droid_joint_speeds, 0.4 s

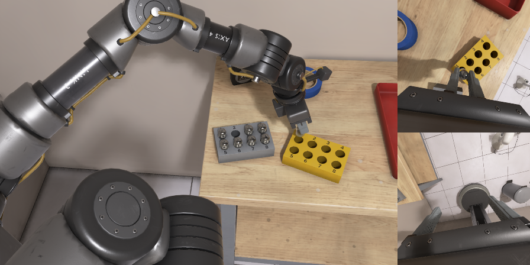R joints 140 -15 -112 79 -62 54 -172, 449 90 328, 0 0 -100, 0 -100 0, 110. L joints -60 135 20 71 -33 21 136, 637 589 102, 33 8 -94, 23 -97 0, 21. Torso joints 667. Camera 499 -39 882, -12 60 -79, 99 11 -6

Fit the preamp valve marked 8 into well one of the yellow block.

[0.00, -0.01, -0.01, -0.01, 0.00, 0.01, -0.01, 0.00, -0.05, 0.00, 0.01, -0.03, 0.03, -0.01, 0.00, 0.86, 0.000]
